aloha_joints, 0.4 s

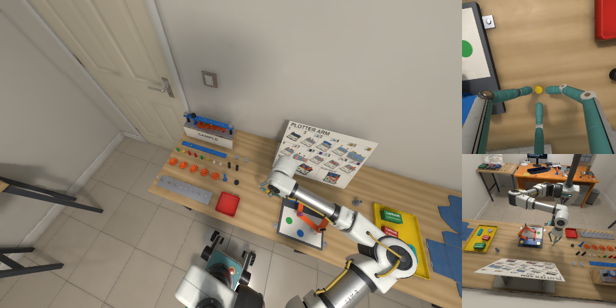R joints 117 32 -93 118 101 -89 25, 556 -37 848, 0 0 -100, 50 86 1, 29, tips 0 -21 200, 18 11 200, -18 11 199. Torso joints 180. Base. Camera 241 26 1678, 44 24 -87, 47 -88 0
[2.035, 0.567, -1.618, 2.058, 1.771, -1.547, 0.443, 0.17, 0.000, -0.021, 0.200, 0.018, 0.011, 0.200, -0.018, 0.011, 0.199, 0.180, 0.000, 0.000, 0.000]

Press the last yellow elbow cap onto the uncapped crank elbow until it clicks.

[1.990, 0.559, -1.650, 2.061, 1.715, -1.524, 0.450, 0.16, 0.000, -0.021, 0.200, 0.018, 0.011, 0.200, -0.018, 0.011, 0.199, 0.180, 0.000, 0.000, 0.000]
